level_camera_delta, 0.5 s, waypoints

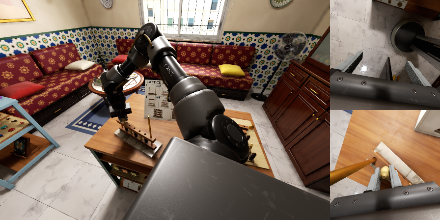R -255 514 526, -10 97 24, 93 0 37, 22. L -329 363 -8, 0 100 0, 96 0 -27, 110. Base. Head -62 40. Camera 1442, 0 64 77, 100 0 0

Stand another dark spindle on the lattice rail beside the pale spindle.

R500495500500500500514 L500500500 B500500500 E500500
